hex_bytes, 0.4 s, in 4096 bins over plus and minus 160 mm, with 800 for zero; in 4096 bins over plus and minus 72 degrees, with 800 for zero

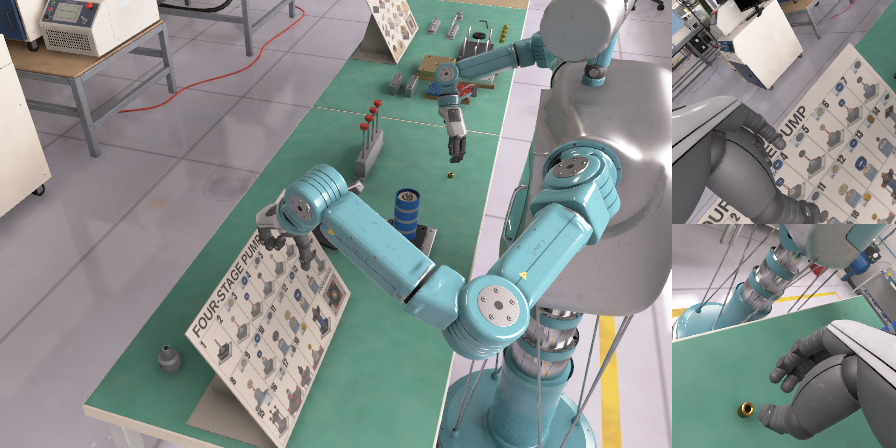R 341 907 1484, 0 100 0, 9 0 -100, 23, tips 15 27 124, 24 65 125, 6 66 124. L -81 675 782, 9 99 11, 79 0 -61, 44, tips 15 -6 124, 15 -87 125, 6 -44 74. Base. Camera 1783, 0 62 79, 100 0 0

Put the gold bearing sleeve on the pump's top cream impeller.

7FB802833800800800B7D80480E7FF8008008008008008008008008008008008008AC800800800800800800800800800800800800
